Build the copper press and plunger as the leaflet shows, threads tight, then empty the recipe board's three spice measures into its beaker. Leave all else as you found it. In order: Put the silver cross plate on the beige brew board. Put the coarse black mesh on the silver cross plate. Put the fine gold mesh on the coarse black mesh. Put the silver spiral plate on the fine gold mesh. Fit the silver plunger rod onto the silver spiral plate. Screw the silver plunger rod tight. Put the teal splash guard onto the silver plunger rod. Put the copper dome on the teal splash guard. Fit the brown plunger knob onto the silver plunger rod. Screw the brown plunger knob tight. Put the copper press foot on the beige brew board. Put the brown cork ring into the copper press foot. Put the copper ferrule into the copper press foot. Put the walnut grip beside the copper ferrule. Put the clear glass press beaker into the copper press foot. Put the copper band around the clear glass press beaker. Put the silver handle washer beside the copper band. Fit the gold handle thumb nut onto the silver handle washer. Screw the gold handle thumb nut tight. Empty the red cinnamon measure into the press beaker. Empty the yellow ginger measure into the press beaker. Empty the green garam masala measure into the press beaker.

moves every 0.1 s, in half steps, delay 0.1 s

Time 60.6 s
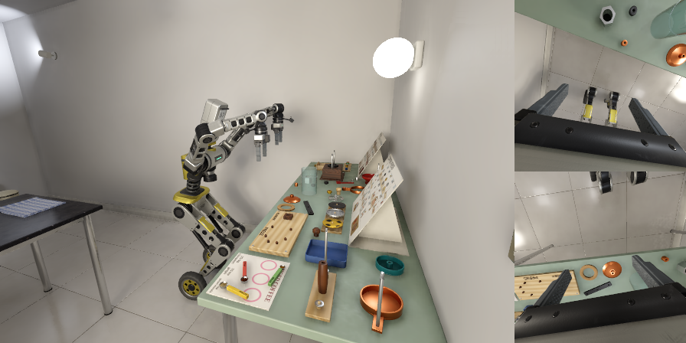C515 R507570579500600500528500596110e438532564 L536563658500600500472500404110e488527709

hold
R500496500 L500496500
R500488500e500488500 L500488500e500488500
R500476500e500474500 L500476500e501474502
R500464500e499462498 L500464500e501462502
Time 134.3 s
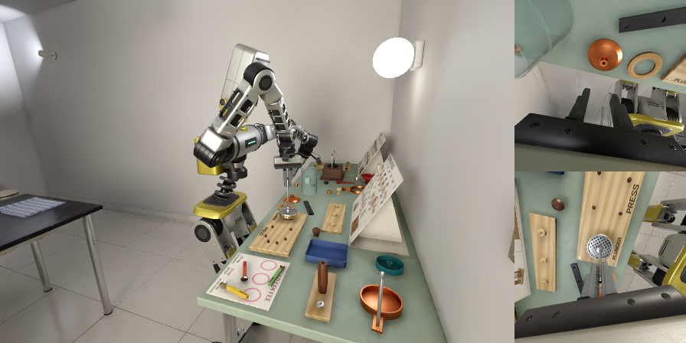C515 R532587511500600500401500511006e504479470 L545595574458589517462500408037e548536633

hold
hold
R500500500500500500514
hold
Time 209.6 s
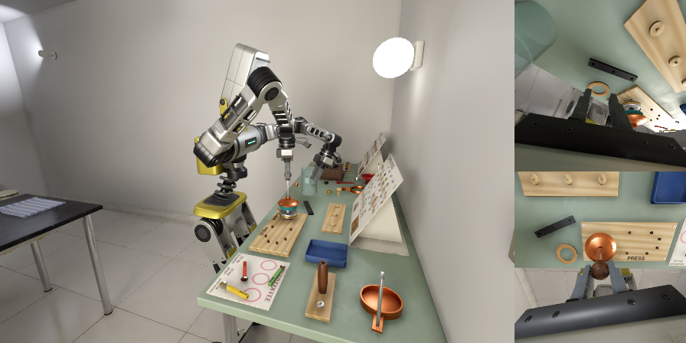C515 R532577510500600500463500407029e507483455 L569595554455589494513500401032e561532620

R500500500500618500500
R500500500500618500500
R500500500500618500500
R500500500498618501500
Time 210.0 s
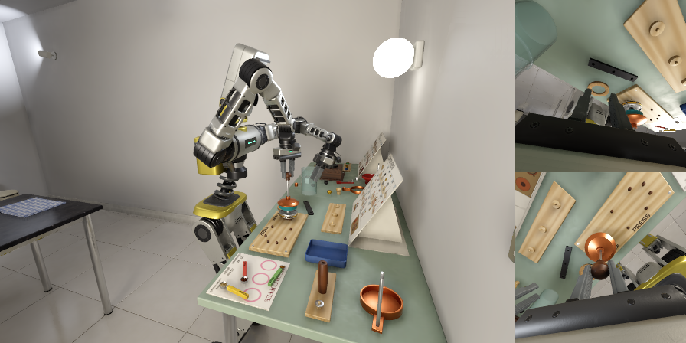C515 R532577510500600500405500469029e500476465 L569595554455589494513500401032e561532620

R500500500498618501500
R500500500500610500500
R500500500500568500500
R500500500500524500500
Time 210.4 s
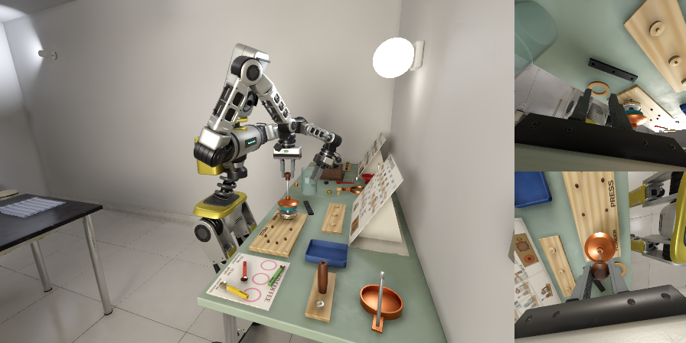C515 R532577510500600500412500548029e494472475 L569595554455589494513500401032e561532620

hold
R500500500500500500500
R500500500500500500510
hold
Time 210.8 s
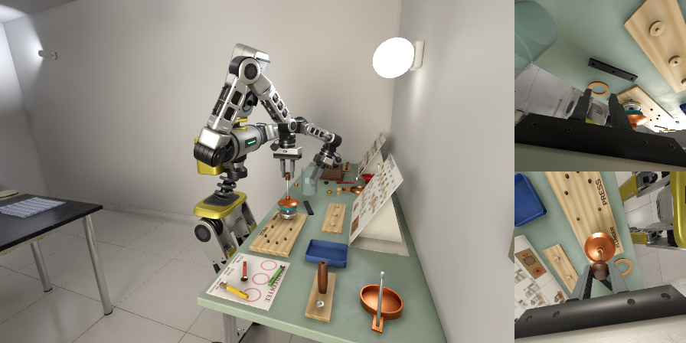C515 R532577511500600500414500552039e494472476 L569595554455589494513500401032e561532620

hold
hold
R500500500500492500500
R498500501500452500500
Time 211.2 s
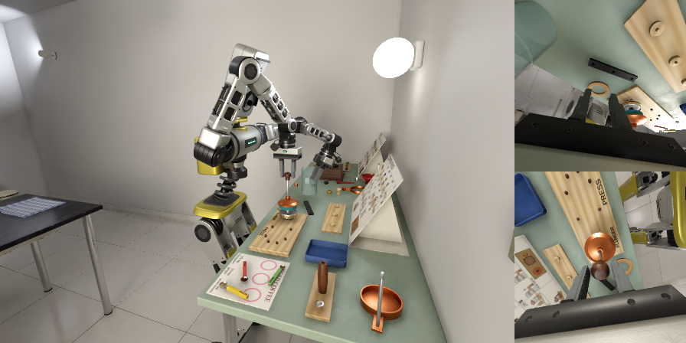C515 R532577511500600500413500550039e494472475 L569595554455589494513500401032e561532620

R498500501500408500500
R500502500500386500500
R502500499500382500500
R502500499500382500500
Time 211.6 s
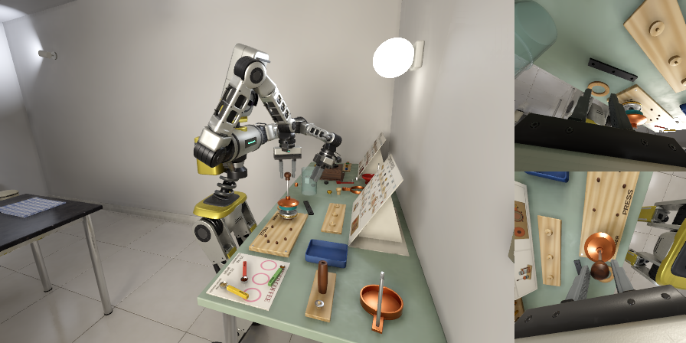C515 R532577511500600500403500476039e500476465 L569595554455589494513500401032e561532620

R500500500500382500500
R500500500500384500500
R500500500500384500500
R500500500500382500500
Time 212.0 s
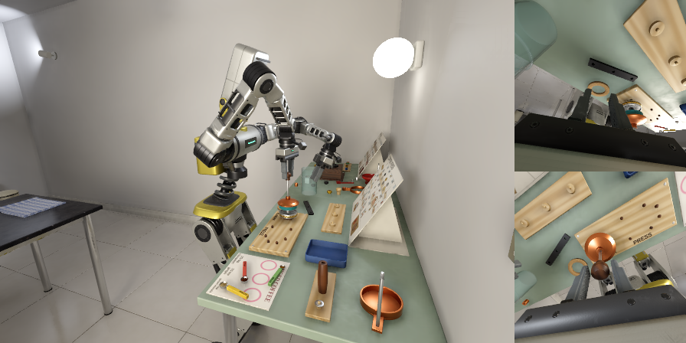C515 R532577510500600500456500410039e507483455 L569595554455589494513500401032e561532620

R500500500500382500500
R500500500500384500500
R500500500500384500500
R500500500500382500500
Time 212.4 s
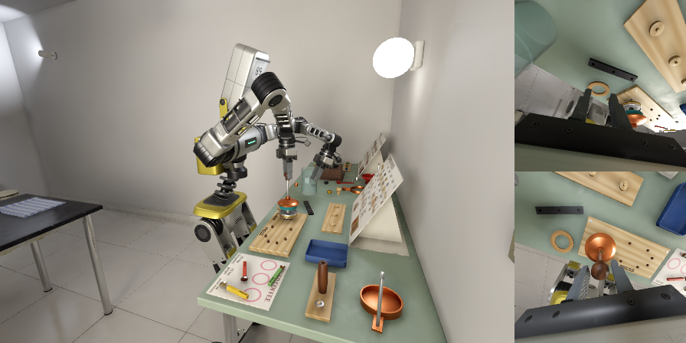C515 R532577510500600500540500408039e513492447 L569595554455589494513500401032e561532620

R500502500500382500500e520536479
R500502500500382500500
R501500502500384500500
R500500500501384502500
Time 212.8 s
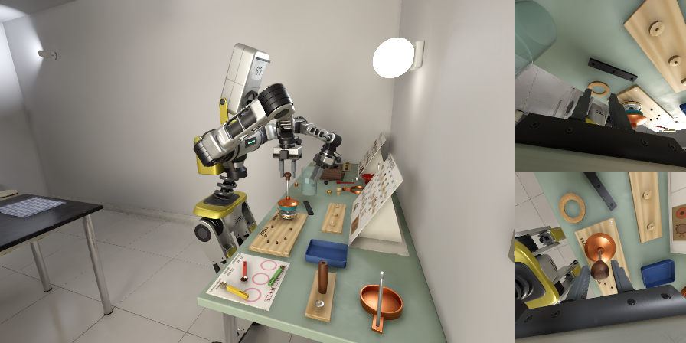C515 R532577511500600500596500472039e517501443 L569595554455589494513500401032e561532620

R500500500501390502500e511530489
R500500500500430500500
R501500502500474500461
R498500501500496500500
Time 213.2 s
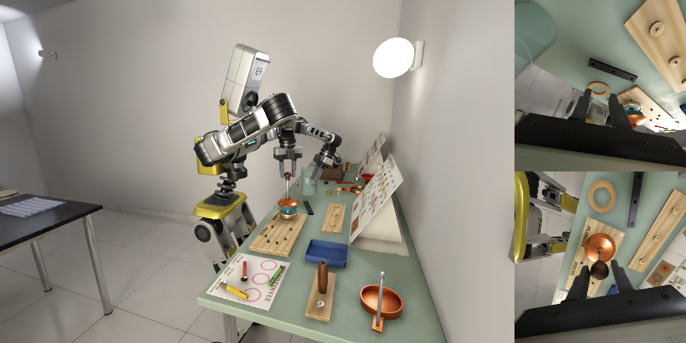C515 R533577511500600500597500524031e519505442 L569595554455589494513500401032e561532620

hold
hold
R500500500500508500500
R500500500500548500500
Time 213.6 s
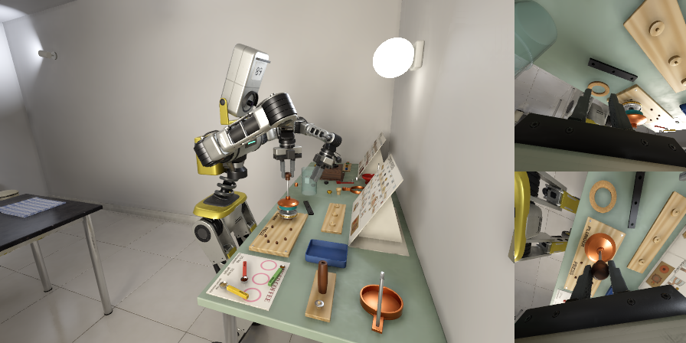C515 R532577511500600500598500522029e519505442 L569595554455589494513500401032e561532620

R500500500500592500500
R500500500500614500500
R500500500500618500500e483462517
R500500500500618500500
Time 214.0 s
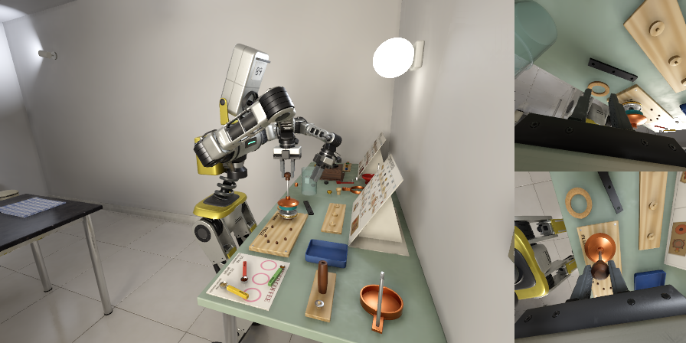C515 R532577511500600500586500449029e516498444 L569595554455589494513500401032e561532620

R500500500500616500500
R500500500500616500500e479460523
R500500500500618500500
R500500500500618500500
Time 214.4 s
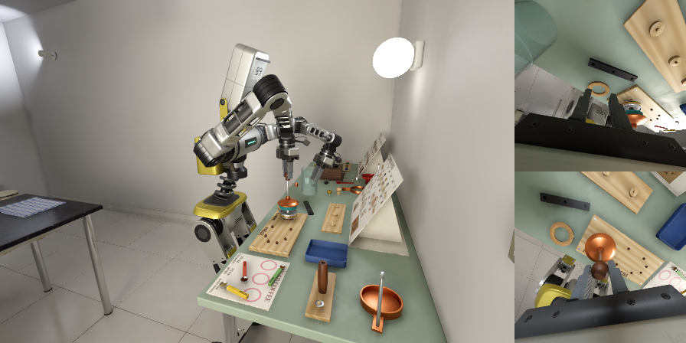C515 R532577510500600500517500401029e512490449 L569595554455589494513500401032e561532620

R500500500500616500500
R500500500500616500500e472458537
R500500500500618500500
R500500500500618500500
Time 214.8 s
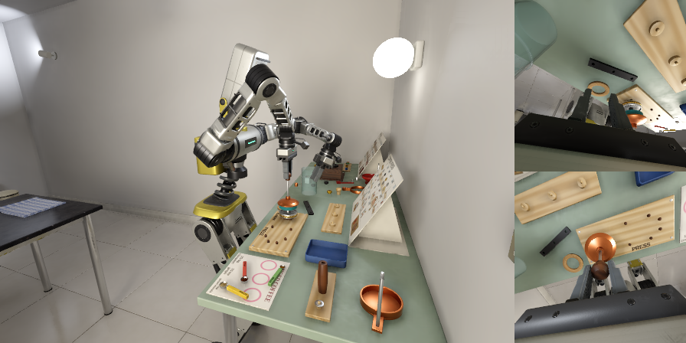C515 R532577510500600500436500423029e506482457 L569595554455589494513500401032e561532620

R500500500500618500500
R500500500499618498500
R498500501500618500500
R498500501500618500500
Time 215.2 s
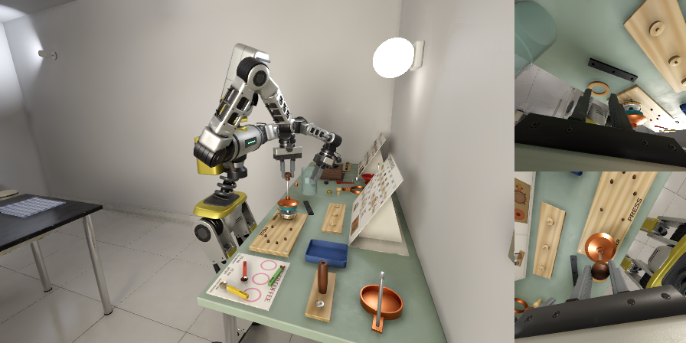C515 R532577511500600500400500499029e499475467 L569595554455589494513500401032e561532620

R500500500500610500500
R500500500500570500500
R502500499500528500500
hold
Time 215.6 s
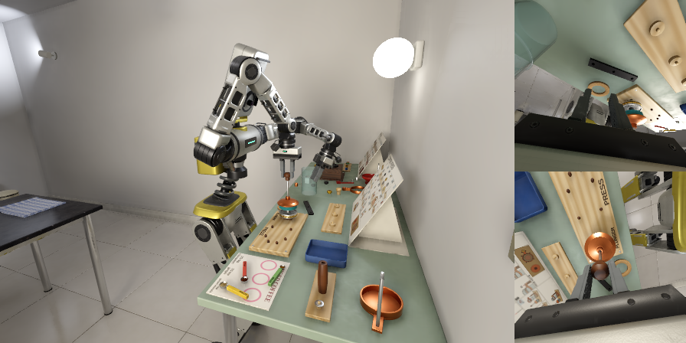C515 R532577511500600500413500549029e494472475 L569595554455589494513500401032e561532620

R500500500
R500500500500500500510
hold
hold
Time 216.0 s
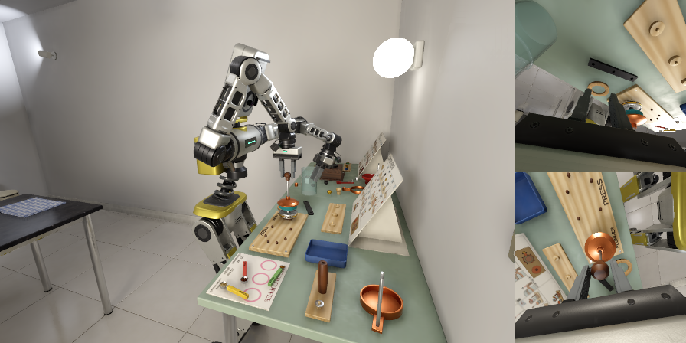C515 R532577511500600500413500549039e495472475 L569595554455589494513500401032e561532620

hold
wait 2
R500498500500496500500
R500488500500476500500
R500476500500452500500
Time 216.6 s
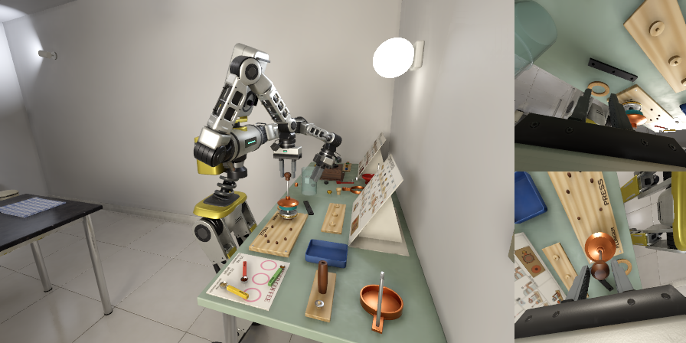C515 R532576511500600500410500543039e495472473 L569595554455589494513500401032e561532620

R500468500500436500500
R500466500500430500500
R500464500500426500500
R500464500500428500500
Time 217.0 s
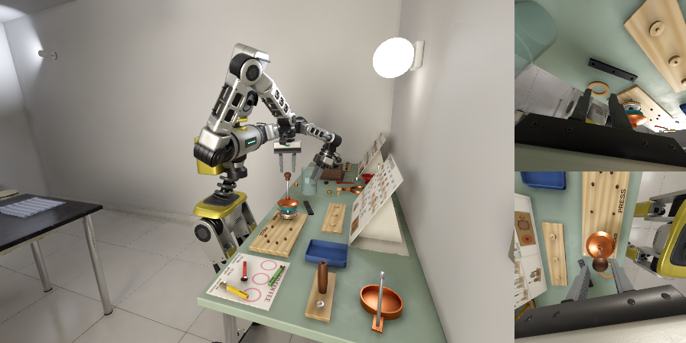C515 R532569511500600500400500494039e495473464 L569595554455589494513500401032e561532620

R500478500500454500500
hold
hold
hold
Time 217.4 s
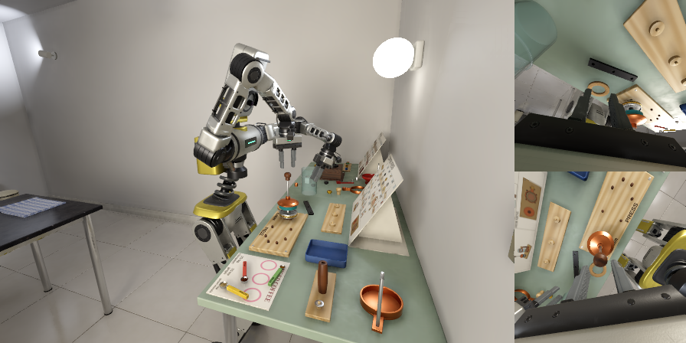C515 R532566511500600500403500474039e496474460 L569595554455589494513500401032e561532620

hold
R510500470497496499500
R521502438496494500503
R531504408496492500500
R536504395495490498500
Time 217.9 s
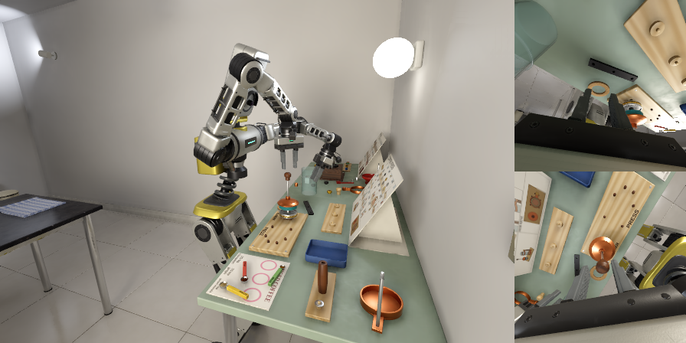C515 R535566502501600498404500471042e495475453 L569595554455589494513500401032e561532620

R538504388493488498500
R540504388492488497500e489526433
R540504388492488497500e491538422
R540504388492488497503e493548417
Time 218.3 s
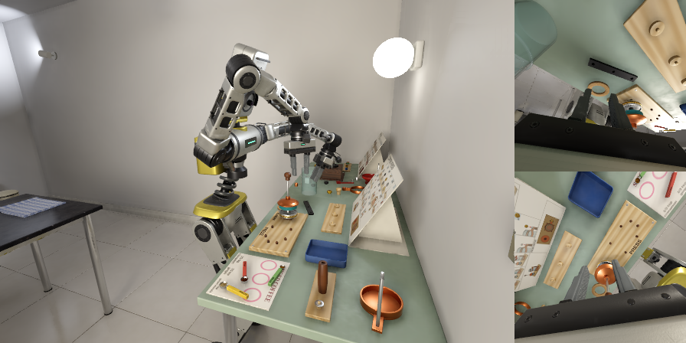C515 R544567478503600494407500463042e493481437 L569595554455589494513500401032e561532620

R540504388492488497500e491556418
R540504388492488497500e490560425
R540504388492488497500e488564432
R540506388492488497503e488552447
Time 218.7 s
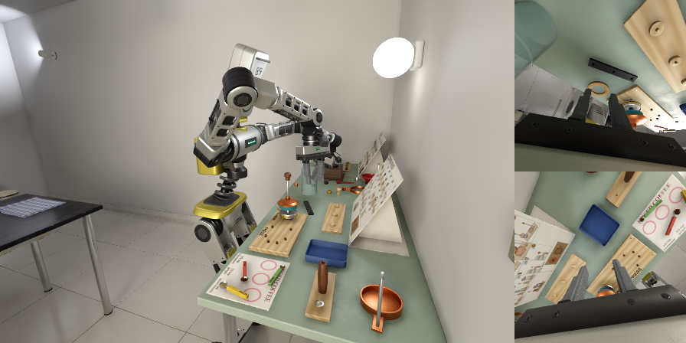C515 R552568454505599490411500454045e491494421 L569595554455589494513500401032e561532620

R540512390494488496500e489550457
R539518392494488496500e493550462
R537530393491488495500
R539540397491488495503
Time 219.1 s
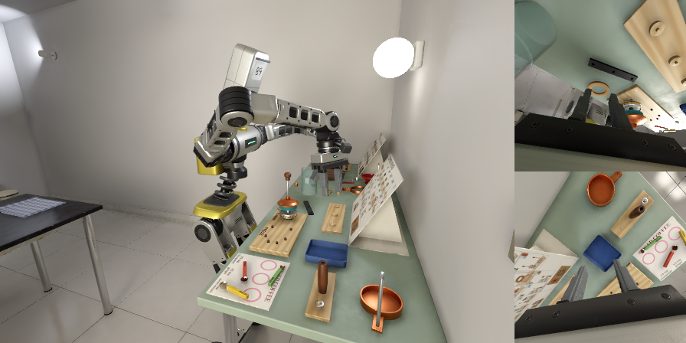C515 R560571431509599486415500447048e489504412 L569595554455589494513500401032e561532620

R536552402493488494500e507548480
R535562409493488494500e509556479
R533572414493488494500e512564480
R532576418493488494500
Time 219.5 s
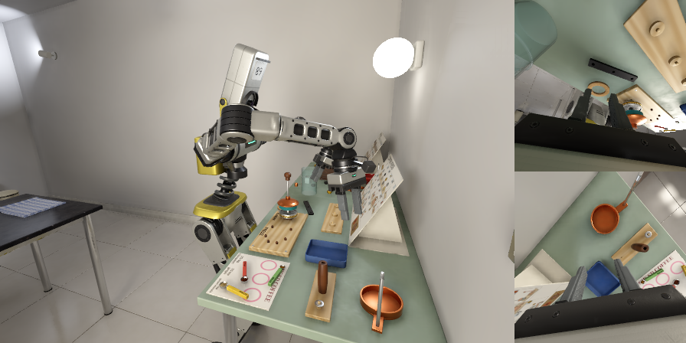C515 R568583410513598482421500439051e491516408 L569595554455589494513500401032e561532620

R530580419493488494500
R532580423495488493503
R529576433496490495500
R526570445496492495500
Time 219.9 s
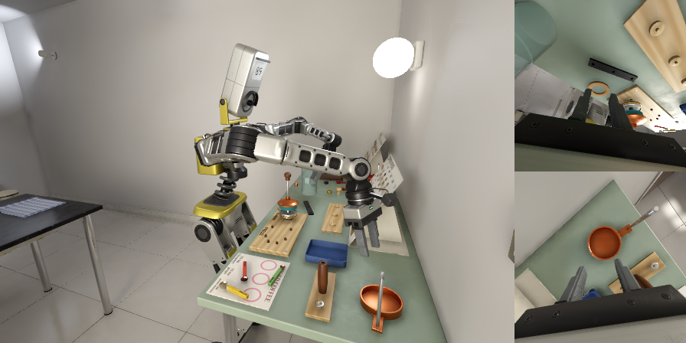C515 R574600393518596480426500433054e496528408 L569595554455589494513500401032e561532620

R517556467496494495500
R508540488
R506524500
R503516501
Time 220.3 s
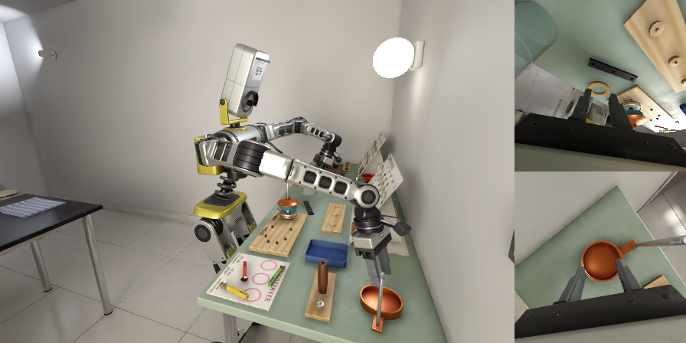C515 R576612386520596479428499430054e498534409 L569595554455589494513500401032e561532620

hold
R501502502
hold
hold
hold
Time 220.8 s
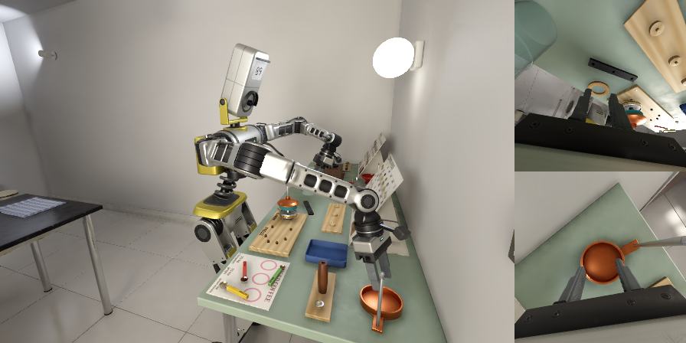C515 R577613387520596479428500430054e499534409 L569595554455589494513500401032e561532620

R499520498502502499500
R499540498
R497550499502502499500
R500544500
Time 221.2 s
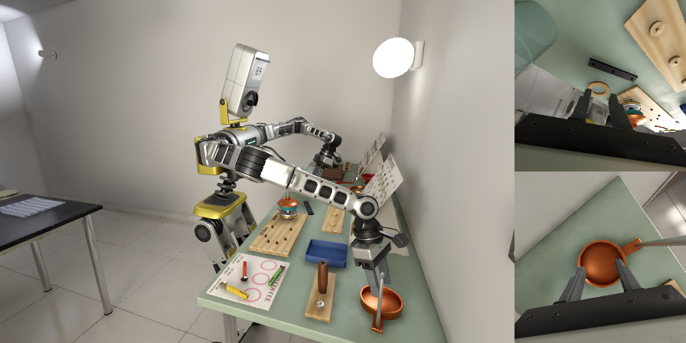C515 R576619386520596480428501431054e500538409 L569595554455589494513500401032e561532620

R500538500
R500530500
R500516500
R500504500500500500536
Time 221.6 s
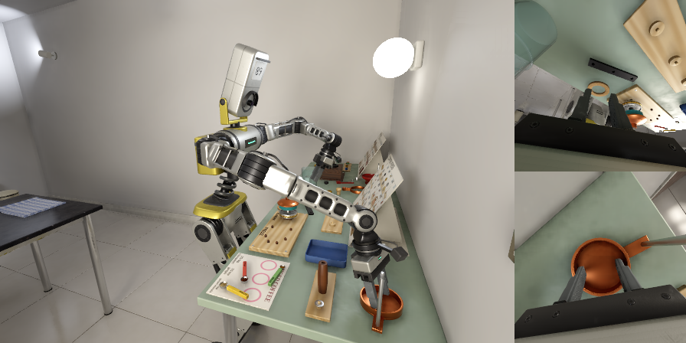C515 R576626386521596480427501431054e501542410 L569595554455589494513500401032e561532620

R500500500
R500500500500498500500
R500500500500496500500
hold
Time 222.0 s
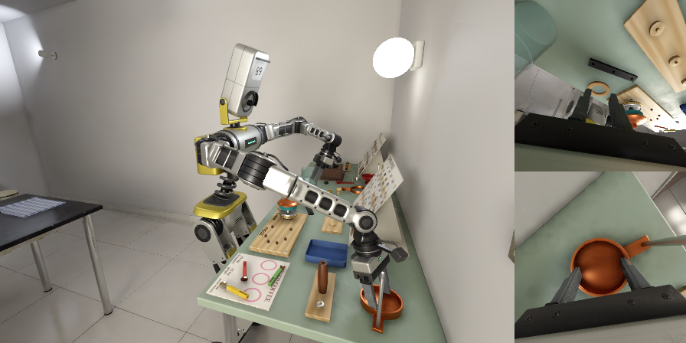C515 R576626386521596480428501430071e501542410 L569595554455589494513500401032e561532620

hold
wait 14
R500478500
R500452500
R501426504
